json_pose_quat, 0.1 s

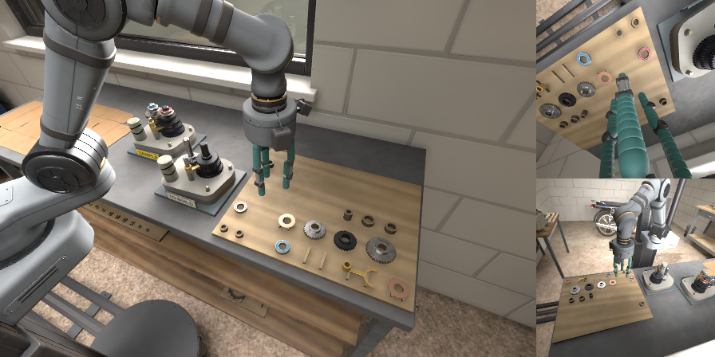R 412 -382 120, -1 1 -100, -26 97 2, 53. Base. Camera 27 -577 557, 63 33 -70, 43 -90 -4
{"arm": {"position": [0.412, -0.382, 0.120], "rotation": [0.005, 0.130, -0.991, -0.008], "gripper": 0.053}, "base": [0.000, 0.000, 0.000]}

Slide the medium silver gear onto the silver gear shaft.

{"arm": {"position": [0.405, -0.430, 0.102], "rotation": [0.002, 0.130, -0.991, -0.004]}}
